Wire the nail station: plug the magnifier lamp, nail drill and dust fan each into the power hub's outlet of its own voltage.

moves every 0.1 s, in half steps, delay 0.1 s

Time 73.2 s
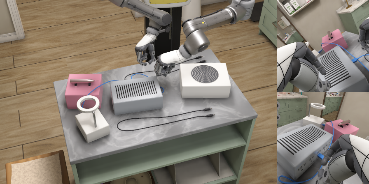C544 R503807621517592466414496449001t518539621i519564622m507547579r489543570e451711646 L517790585475597499595524518007t516466634i516432635m507453580r489457572e613745651

R557510539502460502500 L506478500470506525500
R557510539504460502500 L508480497472506524500
R557508539504460502500e538498493 L506480500474506524500
R557508537502462502500 L504482500476504522500
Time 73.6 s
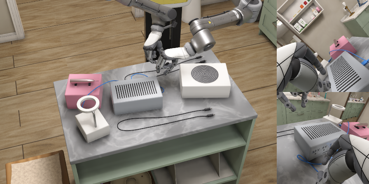C544 R516809629524593473432496427007t517534622i518567623m507547580r489543572e457711644 L518786583459589481590542507007t516466634i516432635m507453580r489457572e622751654

R557508539502460502500 L504486500481504518500
R557510539502460502500 L502492500487502513500
R557508537502460502500
R557508537502460502500
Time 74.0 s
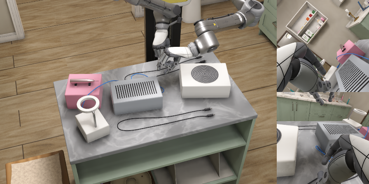C544 R529812638528594483458497409007t517534622i518567624m507547580r489543572e467711643 L518783582449581472585553499007t516466634i516432635m507453580r489457572e626758656

R557508539502460502500
R557508539502462504500
R557510539500462504500 L500498504
R557510539500460502500e538498501
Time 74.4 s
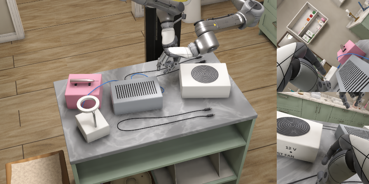C544 R541814646529595493485497401007t517534622i518567624m507547580r489543572e476712642 L518783582449581472585553499007t516466634i516432635m507453580r489457572e626758656

R557508537500460502500
R557508537500460502500
R559508539500460502500
R557510539500462502500
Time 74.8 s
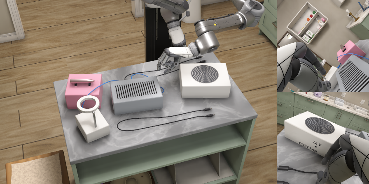C544 R552816653528596500510497401007t517534622i518567624m507547580r489543572e482711643 L518783582449581472585553499007t516466634i516432635m507453580r489457572e626758656

R555520536500464502500
R551528534500466502500
R538530527500472502500
R524524518500482500500
